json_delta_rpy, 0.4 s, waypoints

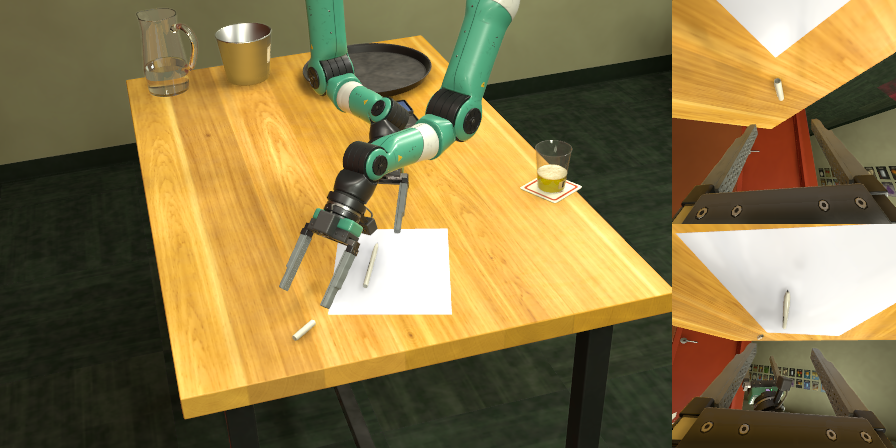R 306 88 75, 80 31 -51, -36 93 1, 80. L 549 104 82, 72 -7 -69, 10 100 0, 80. Base. Camera 1548 880 994, -69 -49 -53, -55 84 -6

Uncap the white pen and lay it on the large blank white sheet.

{"done": true}
